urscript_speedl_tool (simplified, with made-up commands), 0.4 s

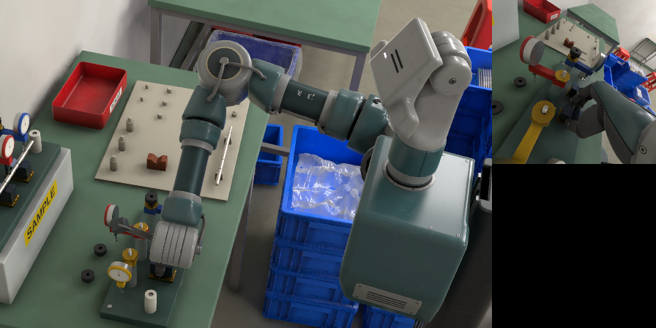R -54 1130 949, -18 98 5, 23 -1 97, 17, tips 14 30 124, 24 61 126, 6 62 125, -10 42 56, -22 41 52. Base. Camera 1183, 6 67 74, 100 -10 0

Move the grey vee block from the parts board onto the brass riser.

speedl(in_tool([-0.002, 0.000, 0.012, 0.00, 0.00, 0.00]), a=5)
rq_move(250)
set_thumb([0.000, 0.000, 0.000])
set_index([0.000, 0.000, 0.000])
set_middle([0.000, 0.000, 0.000])
set_ring([0.000, 0.000, 0.000])
set_little([0.000, 0.000, 0.000])
set_base([0.000, 0.000, 0.000])
